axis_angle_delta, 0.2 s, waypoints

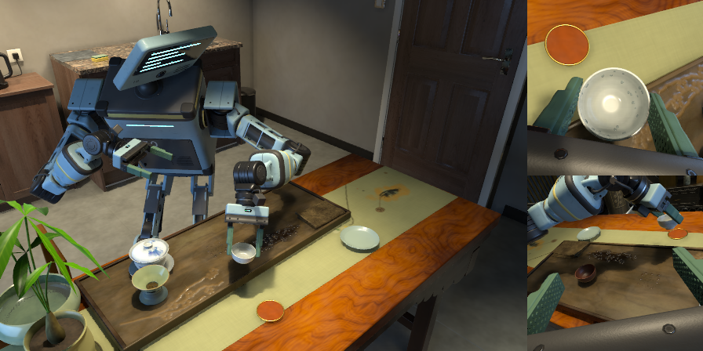R 448 110 231, 24 94 -22, 97 -25 -3, 110. L 676 389 103, 62 -3 -79, 15 -97 16, 64. Camera 1524 504 799, -87 -6 -48, -7 100 0

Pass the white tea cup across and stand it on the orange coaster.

right position: -0.8 -1.8 -0.7; rotation: -0.97 0.25 0.02 15.0
left position: 2.4 2.0 -2.5; rotation: 0.96 -0.04 0.29 9.6; gripper: 5.4
